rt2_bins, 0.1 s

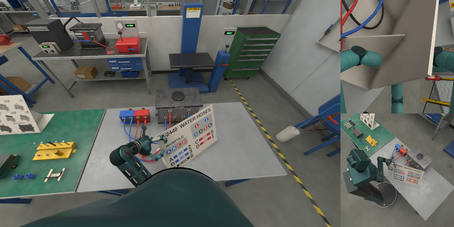R 350 107 201, 41 -77 -48, -61 -63 48, 47, tips 0 -32 137, 27 16 137, -27 16 136. Base. Camera 104 17 800, 61 14 -78, 22 -98 0

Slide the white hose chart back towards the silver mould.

0 128 128 128 128 128 128 174 128 128 128 128 128 128 128 128 128 128 128 128
